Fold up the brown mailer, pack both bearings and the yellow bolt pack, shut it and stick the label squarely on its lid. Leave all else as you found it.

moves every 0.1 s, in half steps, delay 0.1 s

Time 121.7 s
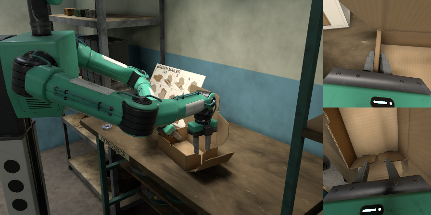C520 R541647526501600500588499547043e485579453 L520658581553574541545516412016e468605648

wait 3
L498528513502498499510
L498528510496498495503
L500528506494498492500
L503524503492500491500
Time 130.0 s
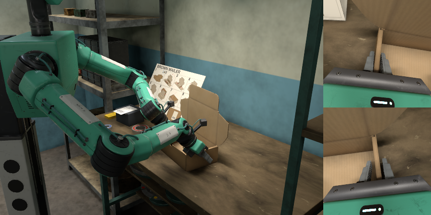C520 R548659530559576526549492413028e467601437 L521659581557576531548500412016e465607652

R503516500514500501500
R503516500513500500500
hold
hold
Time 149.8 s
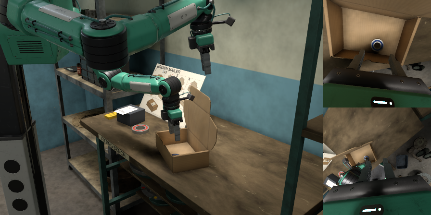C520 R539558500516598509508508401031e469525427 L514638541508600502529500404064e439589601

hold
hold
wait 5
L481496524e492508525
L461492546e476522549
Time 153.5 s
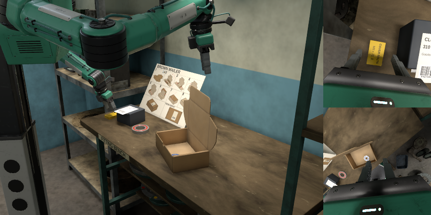C520 R539558501516598509508508401031e469525427 L428655666528593525567499426078e339559688

hold
hold
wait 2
L500498497
hold
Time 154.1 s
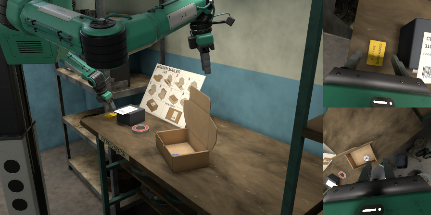C520 R539558501516598509508508401031e469525427 L427655666528593525567500426078e339559687

hold
hold
L496520498
L495540497
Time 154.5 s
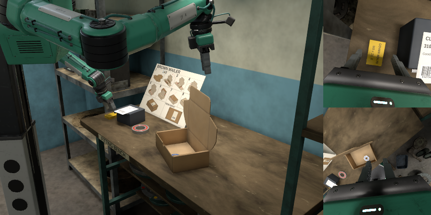C520 R539558501516598509508508401031e469525427 L427657665528593525567500426078e338560686

L496536498
L494520500
L497508500
hold
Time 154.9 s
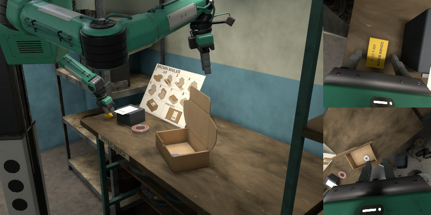C520 R539558501516598509508508401031e469525427 L427662665528593525567500426078e338564684

hold
L497498500500500500460
L497498500500500500460
L499498498500500500460
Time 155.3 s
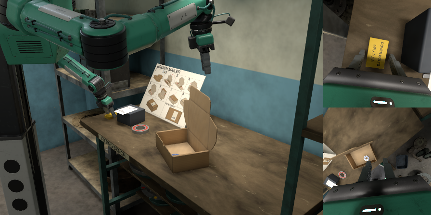C520 R539558501516598509508508401031e469525427 L427662665528593525567500426047e338564684

L499498498500500500460
L499496498500500500490
L498480501500500500490e504486515
L498460501500500500490e504474523
L497444500e501468526
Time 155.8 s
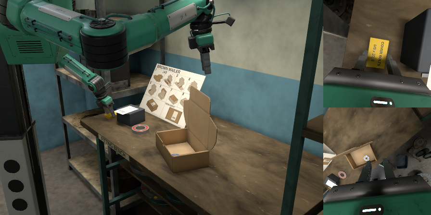C520 R539558501516598509508508401031e469525427 L427660665528593525567500426047e339561686

L497438500e498466525
L497460500e500478516
L497486500
hold
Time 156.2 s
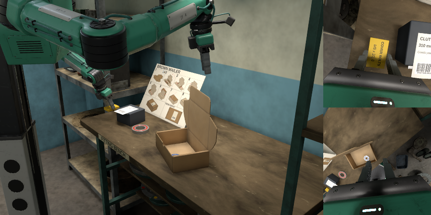C520 R539558501516598509508508401031e469525427 L427650665528593525567500426047e338556690

hold
Le513494512
Le536480533
Le552470545
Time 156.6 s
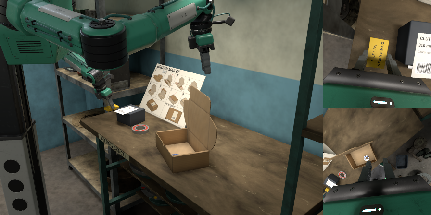C520 R539558501516598509508508401031e469525427 L427650665528593525567500426047e342554693

Le557468546
Le556470542
Le555472537
Le554474533
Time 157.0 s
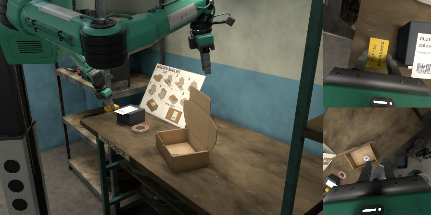C520 R539558501516598509508508401031e469525427 L427650665528593525567500426047e353547702

Le552476527
L497498500e549478524
Le547480521
L497498500e543482516
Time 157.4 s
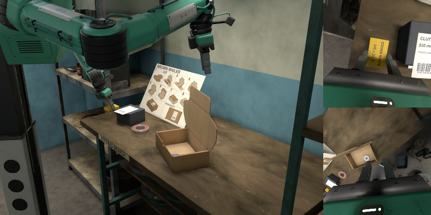C520 R539558501516598509508508401031e469525427 L427650665528593525567499426047e364542707

Le540484513
Le537488510
Le535488510
Le531490508
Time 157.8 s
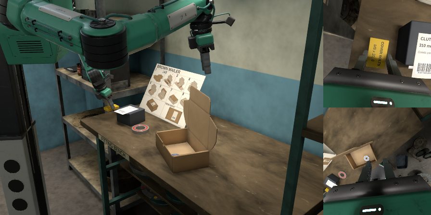C520 R539558501516598509508508401031e469525427 L427650665528593525567499426047e372539710

Le529490507
L496492498e526488506
L493470498e518474509
L494444492
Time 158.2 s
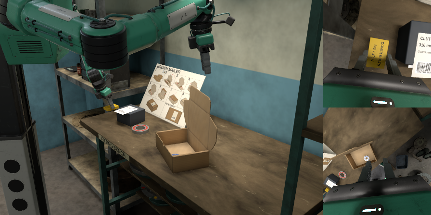C520 R539558501517598509508508401031e470525427 L426648665529593525567499426047e376536712

L502502499 B500500500
L500500497
R498500501
hold
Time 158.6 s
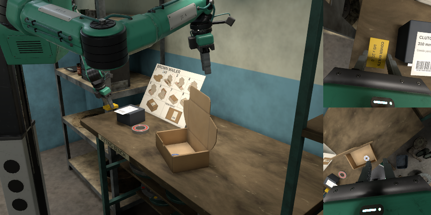C520 R539559501516598509508508401031e470525427 L426648665528593525567499426047e376536711

hold
hold
Le490504498
Le479510494
Le468512493
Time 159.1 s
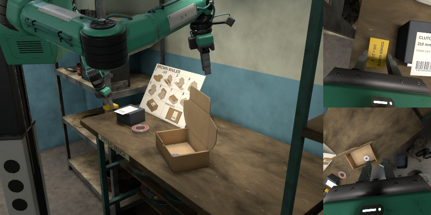C520 R540559501516598509508508401031e470525427 L426648665528593525567499426047e374537711

Le464514491
Le461516488
Le460520484
Le458522481
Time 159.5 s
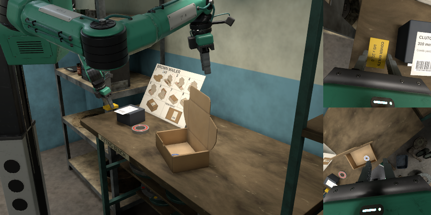C520 R539558501516598509508508401031e469525427 L426648665528593525567499426047e366540709

L502498499e451524479
Le447528474
Le442530468
Le436534462
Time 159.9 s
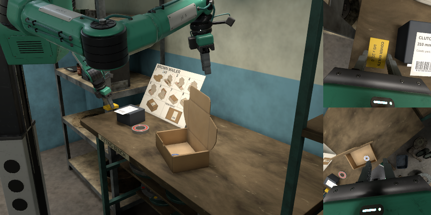C520 R539559501516598509508508401031e470525427 L426648665528593524567499426047e354545703

Le436538455
L499498498500500497500e438540448
L500498497e437542441
Le440544435
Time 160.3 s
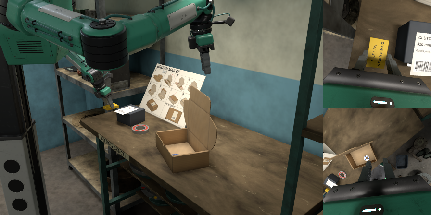C520 R539559501516598509508508401031e470525427 L426648665528593524567499426047e340553692

L499498498e444548427
Le447548422
L500498500e451548418
Le459548414
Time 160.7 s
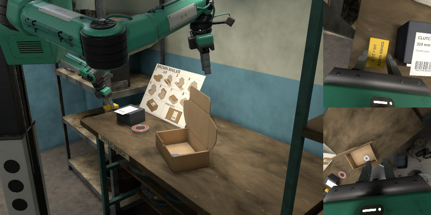C520 R539559501516598509508508401031e470525427 L426648665528593524567499426047e328563676

L500498497e465548409
L500496497502500499500e471548404
L500496500e478548400
L500498500e486546399
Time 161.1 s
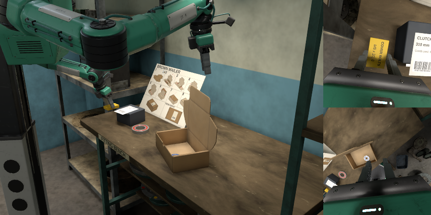C520 R539559501516598509508508401031e470525427 L426648665528593524567499426047e321573656

L500498500e496544399
Le501534415
hold
hold
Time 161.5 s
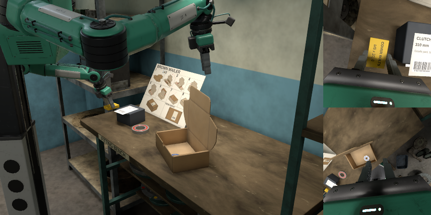C520 R539559501516598509508508401031e470525427 L426648665528593525567499426047e320579639

hold
hold
hold
L518480506500510500500
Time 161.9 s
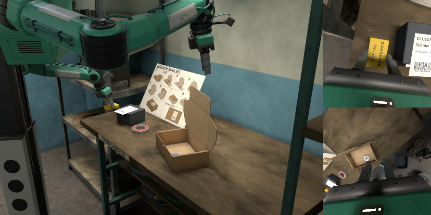C520 R539559501516598509508508401031e470525427 L426648665528593524567499425047e320579639

L543460511500520500500
L568448506500524500500
L584444494500524500500
L595442482502524499500
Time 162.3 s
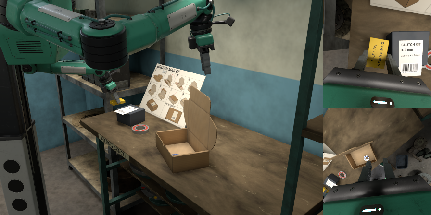C520 R539559501516598509508508401031e470525427 L440638665531593520554499416047e330582652

L599444471502524499500
L595446461500526500500
L592450451500526500500
L581458434497524500500
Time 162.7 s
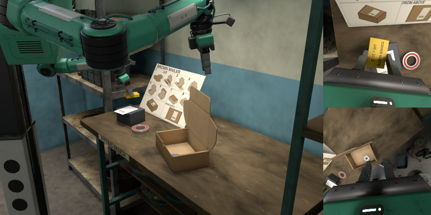C520 R539559501516598509508508401031e470525427 L462627657535593514538500407047e351589662

L571464416497524500500
L556470402498524501500
L547474397498524501500
L543478393498524501500
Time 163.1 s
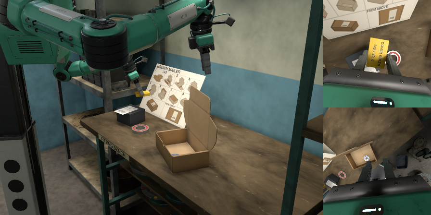C520 R539559501516598509508508401031e469525427 L475621637535593507520499402047e370596659

L542480391497524500500
L543478393497524500500
L543478393498524501500
L541480394498524501500
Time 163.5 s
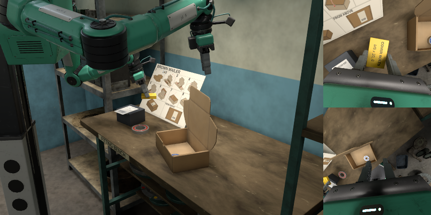C520 R539559501516598509508508401031e469525427 L487616610535594499500499400047e388601650

L542480391497524500500
L542480391499524498500
L541478394499522498500
L541478394499514498500
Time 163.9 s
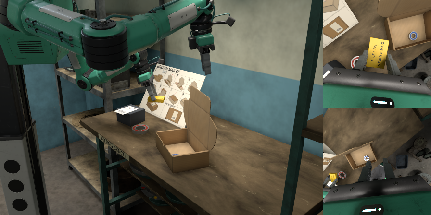C520 R539559501516598509508508401031e469525427 L495613589534594493485498401047e406602638

L541480394499506498500
L543484393500502497500
L544490394
L549506400500500497500
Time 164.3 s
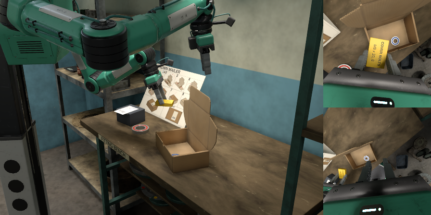C520 R539559501516598509508508401031e469525427 L505611566534594492482499402047e420600621

L555522407500502497500
L557540415500502497500
L559552421499500496500
L559562427499500496500
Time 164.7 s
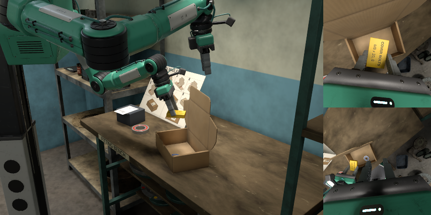C520 R539559501516598509508508401031e469525427 L520621544536593493481500402047e430596606

L555570435
L548584451e540472466
L537596469e542472488
L523602491499500498500e528480492
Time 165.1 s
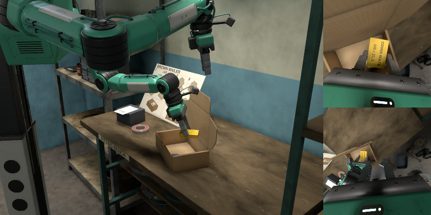C520 R539559500516598509508508401031e469525427 L529637534536593493481500402047e438590598

L511598504e512490490
L501582507e512492495
L497562505e516490500
L497548505e515490496
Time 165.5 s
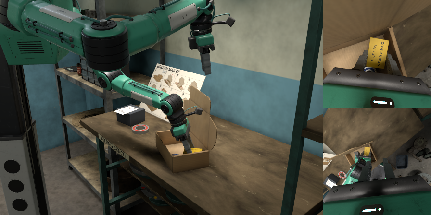C520 R539559501516598509508508401031e469525427 L531655534537593493481500402047e441588597

L497538505e509492489
L497522503
L497512503500500500513
hold
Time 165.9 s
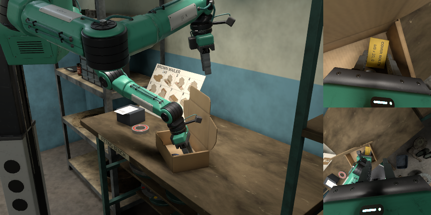C520 R539559501516598509508508401031e469525427 L531662534537593493481500402053e441587596

hold
hold
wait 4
L498498504
hold
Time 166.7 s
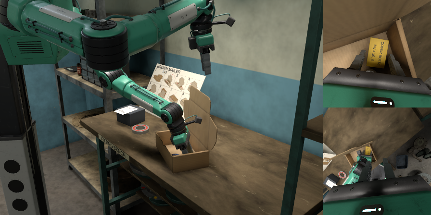C520 R539559501516598509508508401031e469525427 L531662534537593493481500402060e441587596

L497496503
L497496503
hold
L497494503
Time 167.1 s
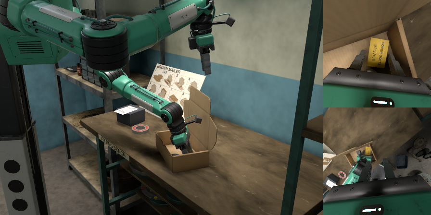C520 R539559501516598509508508401031e469525427 L531662534537593493481500402060e441587596

L496470501
L496442501
L494414505500498500500
L489398512500496503500
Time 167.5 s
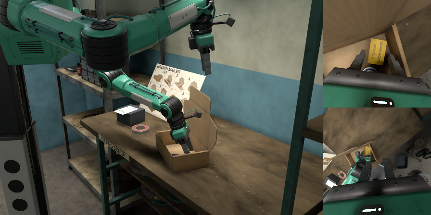C520 R539559501516598510508508401031e469525427 L531650535537593493482500402060e440589599

L475396529501496507500
L458404549502494509500e493512548
L443424569501494507500
L432442584499494508540
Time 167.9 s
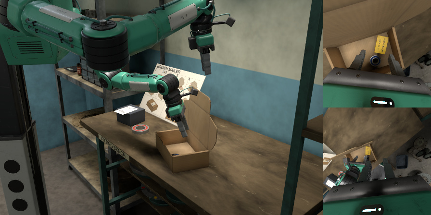C520 R539559501516598510508508401031e469525427 L523630544533594495485500401060e437592610

L427454593501492510540
L427464596501492510538
L428476598502494509500
L426488602502494509500
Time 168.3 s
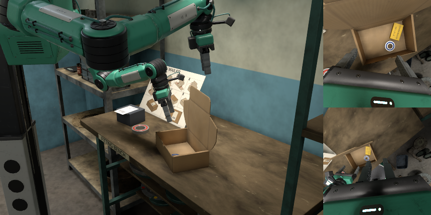C520 R539559501516598510508508401031e469525427 L507622564527596496490499400110e427597626

L426500602501492510500
L428508603501492510500e438506579
L429518605502494509500
L429528602502494509500
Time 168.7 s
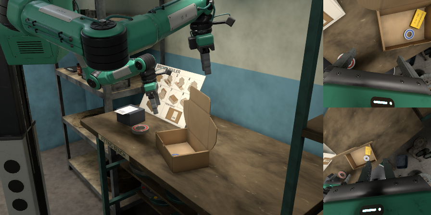C520 R539559501516598510508508401031e469525427 L492623586521598498495499400110e412599643

L432540597501492510500
L435552594501492510500
L439562589502494509500
L445570581501494507500
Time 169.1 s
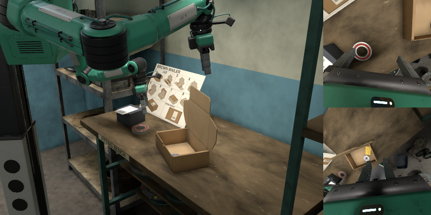C520 R539559501516598509508508401031e469525427 L478634607515599500500500400110e394597658

L460576558501494507500
L476576533502496506500
L490564513
L497548503500498500500
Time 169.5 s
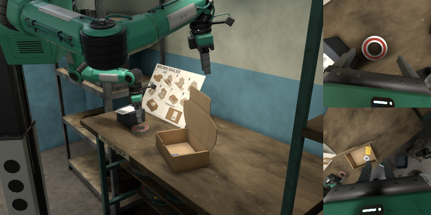C520 R539559501516598509508508401031e469525427 L472650615511599501503500400110e386596661

L497524500
L497504500500500500500
R496496501
hold
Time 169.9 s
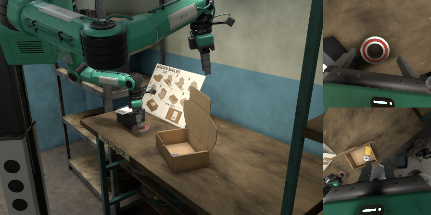C520 R539559501516598509508508401031e469525427 L472653615511599501504500400110e385596661

hold
hold
L499500498
hold
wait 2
